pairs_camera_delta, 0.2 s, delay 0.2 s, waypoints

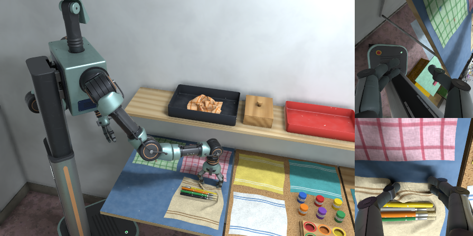R 166 333 1606, -2 82 57, 97 15 -18, 59, tips 0 -37 145, 12 37 147, -12 42 146. L -376 124 1825, 37 92 14, 43 -4 -90, 59, tips 0 39 146, 12 -38 146, -12 -38 146. Base. Camera 1975, 2 -82 -56

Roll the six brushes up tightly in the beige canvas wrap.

R: position x=-3 y=+0 z=+1 rotation rx=+0.0 ry=+0.0 rz=+0.1 grip=+9 thumb thumb_x=+0 thumb_y=-4 thumb_z=+0 index index_x=+0 index_y=+4 index_z=+0 middle middle_x=+0 middle_y=+3 middle_z=+0 | L: rotation rx=+0.0 ry=+0.0 rz=+0.0 grip=+1 thumb thumb_x=+0 thumb_y=+0 thumb_z=+0 index index_x=+0 index_y=+0 index_z=+0 middle middle_x=+0 middle_y=+0 middle_z=+0 | base forward=+0 left=+0 turn_left=+0.0
